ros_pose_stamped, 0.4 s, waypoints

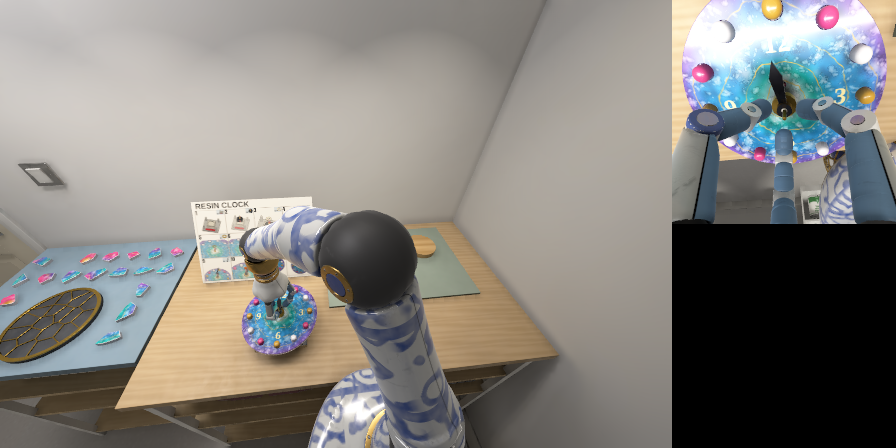R 386 275 110, 0 0 -100, -60 -80 0, 27, tips 0 -21 147, 18 11 147, -18 11 147. Base. Camera 25 143 704, 77 -8 -64, -10 -99 0
pose: {position: {x: 0.3860, y: 0.2745, z: 0.1103}, orientation: {x: 0.949, y: -0.316, z: 0.002, w: 0.002}}
gripper: {position: 0.0266}
thumb: {thumb_x: 0.0000, thumb_y: -0.0214, thumb_z: 0.1469}
index: {index_x: 0.0184, index_y: 0.0107, index_z: 0.1465}
middle: {middle_x: -0.0184, middle_y: 0.0105, middle_z: 0.1466}
base: {forward: 0.0000, left: 0.0000, turn_left: 0.000}

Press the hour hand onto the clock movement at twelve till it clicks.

pose: {position: {x: 0.3858, y: 0.2745, z: 0.1165}, orientation: {x: 0.949, y: -0.316, z: 0.002, w: 0.002}}
gripper: {position: 0.0264}
thumb: {thumb_x: 0.0000, thumb_y: -0.0215, thumb_z: 0.1469}
index: {index_x: 0.0182, index_y: 0.0107, index_z: 0.1465}
middle: {middle_x: -0.0182, middle_y: 0.0102, middle_z: 0.1468}
base: {forward: -0.0001, left: 0.0000, turn_left: 0.000}
